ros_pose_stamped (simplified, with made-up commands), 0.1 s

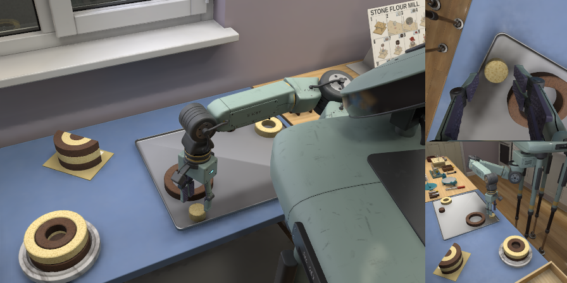R 479 261 69, 0 0 -100, 73 68 0, 55. Base. Camera -283 361 872, 77 -14 -62, -16 -99 2
pose: {position: {x: 0.4790, y: 0.2612, z: 0.0694}, orientation: {x: -0.400, y: -0.916, z: -0.002, w: 0.001}}
gripper: {position: 0.0550}
base: {forward: 0.0000, left: 0.0000, turn_left: 0.000}

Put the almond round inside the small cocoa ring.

pose: {position: {x: 0.4790, y: 0.2612, z: 0.0623}, orientation: {x: -0.400, y: -0.916, z: -0.002, w: 0.001}}
base: {forward: -0.0001, left: 0.0000, turn_left: 0.000}
